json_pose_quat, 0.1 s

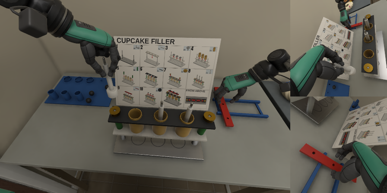R 572 -247 850, -1 0 -100, -9 100 0, 39, tips 15 20 124, 23 74 125, 7 73 125, -10 40 66, -21 40 59. L 403 181 1084, 0 0 -100, -63 78 0, 4, tips 16 -38 124, 24 -55 125, 6 -59 126, -10 -42 56, -22 -42 51. Base. Head 11 43. Camera 123 16 1322, 65 14 -75, 19 -98 -2
{"right": {"position": [0.572, -0.247, 0.850], "rotation": [0.003, 0.044, -0.999, 0.001], "gripper": 0.039, "thumb": [0.015, 0.020, 0.124], "index": [0.023, 0.074, 0.125], "middle": [0.007, 0.073, 0.125], "ring": [-0.010, 0.040, 0.066], "little": [-0.021, 0.040, 0.059]}, "left": {"position": [0.403, 0.181, 1.084], "rotation": [0.001, -0.335, 0.942, 0.002], "gripper": 0.004, "thumb": [0.016, -0.038, 0.124], "index": [0.024, -0.055, 0.125], "middle": [0.006, -0.059, 0.126], "ring": [-0.010, -0.042, 0.056], "little": [-0.022, -0.042, 0.051]}, "base": [0.000, 0.000, 0.000], "head": [0.187, 0.747]}

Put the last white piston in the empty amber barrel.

{"right": {"gripper": 0.038, "index": [0.024, 0.074, 0.125], "middle": [0.007, 0.073, 0.126], "little": [-0.021, 0.039, 0.059]}, "left": {"position": [0.378, 0.137, 1.103], "rotation": [-0.002, -0.268, 0.963, -0.003], "gripper": 0.000, "thumb": [0.017, -0.054, 0.118], "index": [0.022, -0.048, 0.122], "middle": [0.006, -0.049, 0.121], "little": [-0.021, -0.042, 0.051]}}
